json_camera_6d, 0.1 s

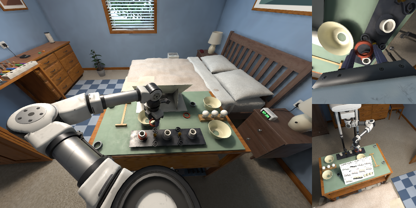R -14 104 621, 0 70 71, 65 54 -54, 52. Base. Head 0 45. Camera 657, 0 -71 -71
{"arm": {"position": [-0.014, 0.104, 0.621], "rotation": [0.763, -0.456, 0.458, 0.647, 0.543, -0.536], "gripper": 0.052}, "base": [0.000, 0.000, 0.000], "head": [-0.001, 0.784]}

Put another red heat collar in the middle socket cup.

{"arm": {"position": [0.041, 0.130, 0.607], "rotation": [0.763, -0.458, 0.456, 0.646, 0.539, -0.541], "gripper": 0.042}, "base": [0.000, 0.000, 0.000], "head": [-0.002, 0.784]}
